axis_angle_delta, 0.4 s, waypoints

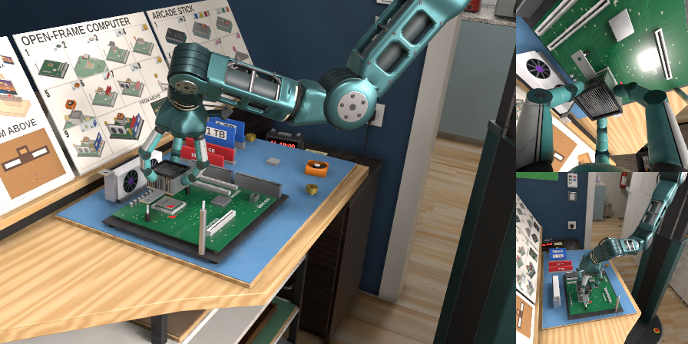R 557 -34 109, 14 -8 -99, -1 100 -8, 55, tips 0 -39 152, 25 14 151, -35 20 152. Base. Camera 478 946 563, -8 -91 -41, -100 5 7

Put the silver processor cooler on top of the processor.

position: 0.0 0.0 -0.6; gripper: 4.0; thumb: -0.1 1.7 -0.5; index: -0.2 -0.1 0.0; middle: 1.8 -2.0 -0.8
